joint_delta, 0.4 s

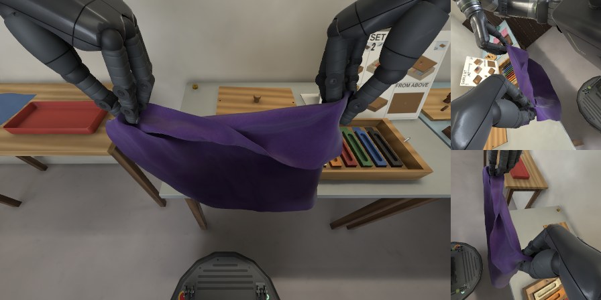R joints 131 52 -67 117 124 -91 36, 315 -135 341, -23 1 -97, 69 71 -16, 0, tips 15 38 126, 22 50 125, 4 47 126, -13 47 122, -28 49 109. L joints 120 49 -59 113 133 -87 -9, 315 115 341, 0 -1 -100, 0 100 -1, 0, tips 15 -38 126, 21 -53 126, 4 -49 127, -13 -47 122, -27 -49 110. Torso joints 177. Base. Head 0 43. Camera 159 -1 469, 60 0 -80, 0 -100 0

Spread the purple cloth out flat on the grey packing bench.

R500498500498501498498500t501517494i499491497m500497498r500501500l500500500 Lt501483494i499509497m500505497r500500500l500500500 B500500500 E499500
